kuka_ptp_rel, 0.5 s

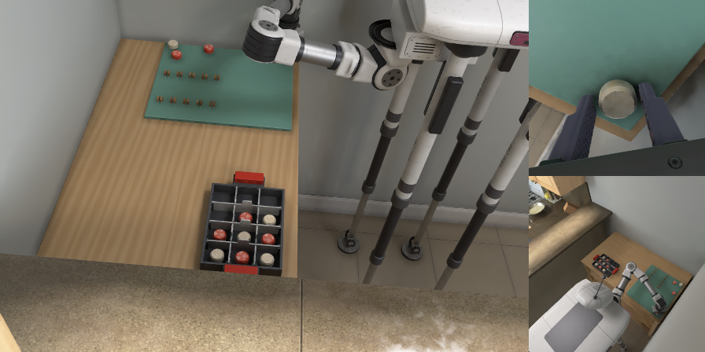R joints -17 105 93 127 80 75 -153, 501 -289 31, -1 -5 -100, 70 -71 3, 42. Torso joints 597. Base. Camera 602 1287 1140, -4 -68 -74, -100 -3 8

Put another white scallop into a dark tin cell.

PTP_REL {A1 0.01, A2 -0.04, A3 0.10, A4 0.00, A5 0.10, A6 -0.06, A7 0.00}
GRIP(39.4)
